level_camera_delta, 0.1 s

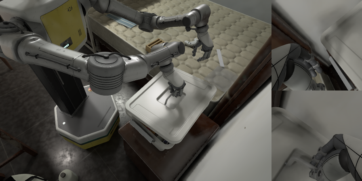R 204 662 498, -1 100 0, 71 0 -71, 3, tips 17 40 134, 27 58 135, 7 60 135, -11 47 60. L 367 615 726, -12 99 12, -70 -17 69, 24, tips 15 -31 135, 25 -71 136, 7 -71 136, -11 -43 72. Base. Camera 993, 1 79 61, 100 -1 0

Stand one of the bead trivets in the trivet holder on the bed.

R500499500500500500497t502520492i496490496m499492496r500500500 L500500500t500500500i500500500m500500500r500500500 B500500500
